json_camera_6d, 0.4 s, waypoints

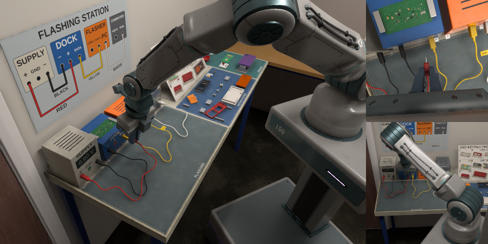R -155 52 838, -21 67 71, 61 -49 63, 9. Base. Camera 666, 5 -76 -64
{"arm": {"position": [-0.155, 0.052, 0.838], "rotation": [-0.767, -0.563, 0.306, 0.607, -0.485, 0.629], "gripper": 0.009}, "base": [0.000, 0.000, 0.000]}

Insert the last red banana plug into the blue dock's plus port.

{"arm": {"position": [-0.182, 0.075, 0.855], "rotation": [-0.862, -0.472, 0.183, 0.451, -0.553, 0.700], "gripper": 0.000}, "base": [0.000, 0.000, 0.001]}
